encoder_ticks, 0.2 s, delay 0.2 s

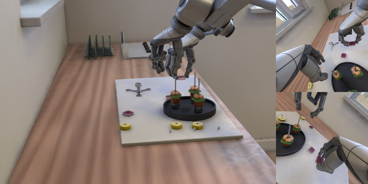R joints 85 78 -91 137 49 -61 83, 577 -219 84, 1 0 -100, 99 15 1, 26, tips 15 28 135, 26 70 135, 7 71 135, -11 45 66. L joints 116 43 -108 107 84 -32 51, 651 -47 155, 0 0 -100, -70 71 0, 38, tips 14 -24 134, 26 -78 136, 7 -78 136, -11 -44 70. Torso joints 624. Base. Camera 824 1085 473, -7 -94 -32, -100 8 -3
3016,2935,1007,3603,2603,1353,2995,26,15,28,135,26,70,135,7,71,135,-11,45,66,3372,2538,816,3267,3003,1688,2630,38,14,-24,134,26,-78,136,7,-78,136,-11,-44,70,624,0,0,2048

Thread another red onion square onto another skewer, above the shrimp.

3119,2883,1057,3609,2745,1347,2911,11,16,34,133,26,67,135,7,68,135,-11,44,66,3286,2474,840,3097,3099,1700,2438,38,14,-24,135,26,-77,135,7,-77,135,-11,-44,71,625,0,0,2048
